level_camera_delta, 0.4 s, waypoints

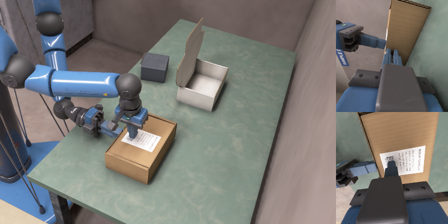R -43 799 756, 7 99 12, 92 -2 -39, 0. L -97 830 780, 92 7 -39, -6 100 3, 9. Base. Camera 888, 6 67 74, 100 -9 0

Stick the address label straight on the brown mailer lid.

R485478488502501499540 L491497505500500500501 B500500500
